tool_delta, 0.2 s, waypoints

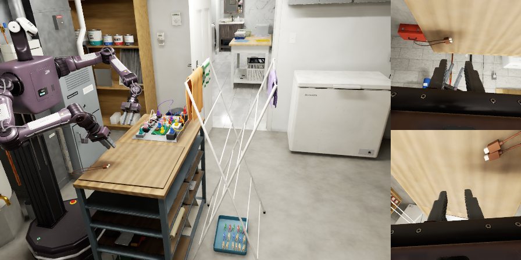R -481 708 1322, 41 87 25, -89 33 31, 29. L -431 654 1508, -23 71 -66, 95 0 -32, 29. Base. Camera 848, -2 43 90, 100 4 0

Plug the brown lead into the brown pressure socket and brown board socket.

R502513504502505529500 L500500500 B500500500
